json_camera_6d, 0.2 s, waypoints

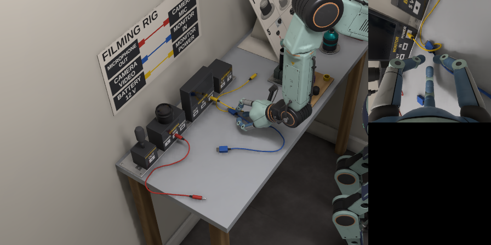R 193 -26 1748, -53 2 84, 49 82 29, 20, tips 0 -19 146, 14 8 146, -15 9 146. Base. Camera 1309, -9 -68 -73
{"arm": {"position": [0.193, -0.026, 1.748], "rotation": [0.688, -0.572, 0.448, 0.491, 0.820, 0.293], "gripper": 0.020, "thumb": [0.000, -0.019, 0.146], "index": [0.014, 0.008, 0.146], "middle": [-0.015, 0.009, 0.146]}, "base": [0.000, 0.000, 0.000]}

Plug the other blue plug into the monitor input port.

{"arm": {"position": [0.197, -0.026, 1.757], "rotation": [0.690, -0.570, 0.445, 0.490, 0.821, 0.293], "gripper": 0.014, "thumb": [0.000, -0.015, 0.146], "index": [0.011, 0.006, 0.146], "middle": [-0.012, 0.007, 0.146]}, "base": [0.000, 0.000, 0.000]}
